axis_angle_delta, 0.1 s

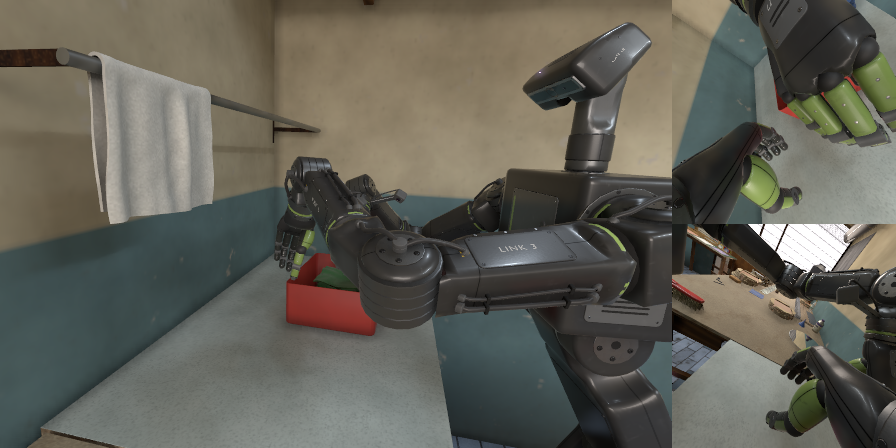R 400 -79 239, -9 26 -96, 17 96 24, 56, tips 15 12 125, 21 83 125, 4 83 125, -12 81 122, -28 86 109. L 544 -48 238, 17 19 -97, -22 96 15, 57, tips 15 -11 124, 21 -83 125, 4 -83 125, -13 -81 122, -28 -86 109. Base. Camera 398 624 487, 9 -97 -21, -99 -10 4

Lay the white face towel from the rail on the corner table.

right position: 1.2 0.2 0.8; rotation: 0.46 -0.23 -0.86 6.1; gripper: 6.0; thumb: 0.0 -0.2 0.0; index: 0.0 0.2 0.0; middle: 0.0 0.2 0.0; ring: -0.1 0.4 -0.1; little: 0.0 0.1 0.0
left position: -0.8 3.5 0.8; rotation: -0.82 0.07 0.56 8.5; gripper: 6.0; thumb: 0.0 0.2 0.0; index: 0.0 -0.2 0.0; middle: 0.0 -0.2 0.0; ring: 0.0 -0.4 0.0; little: 0.0 -0.1 0.0
base: 0.0 0.0 0.0
